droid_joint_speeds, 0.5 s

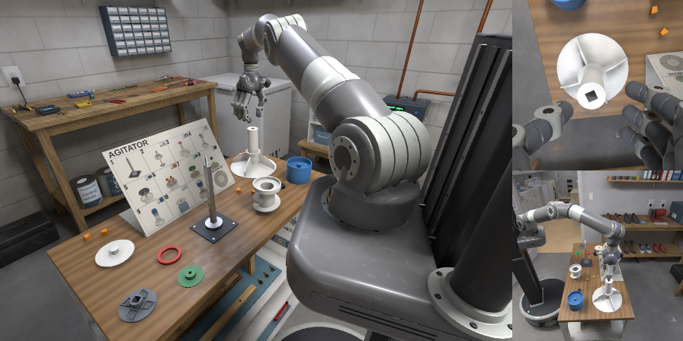R joints 49 63 -12 37 -18 98 -150, 512 -599 263, 0 2 -100, 45 89 2, 58, tips 0 -41 175, 30 40 178, 0 40 178, -30 40 178. Torso joints 796. Base. Camera 104 422 605, 31 -81 -49, -94 -35 -1

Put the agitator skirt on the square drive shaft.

[0.02, 0.11, 0.00, -0.10, 0.03, -0.02, 0.10, 0.58, 0.000, 0.000, 0.000, 0.000, 0.000, 0.000, 0.000, 0.000, 0.000, 0.000, 0.000, 0.000, 0.000, 0.000, 0.000, 0.000]
